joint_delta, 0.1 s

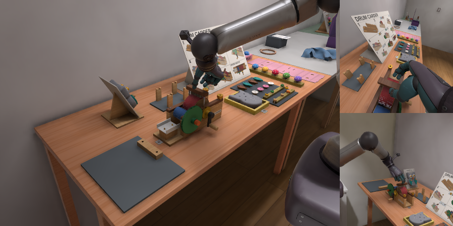R joints 55 57 72 106 78 -83 -23, 567 -162 165, 43 -4 -90, -13 -99 -2, 33, tips 15 22 124, 24 70 125, 6 71 125, -10 41 60, -22 40 54. Torso joints 710. Base. Camera 99 561 556, 55 -65 -52, -76 -65 0

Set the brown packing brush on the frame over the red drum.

R563436571551558486482501t500501500i500501500m500501500r500499505l501499504 B500500500
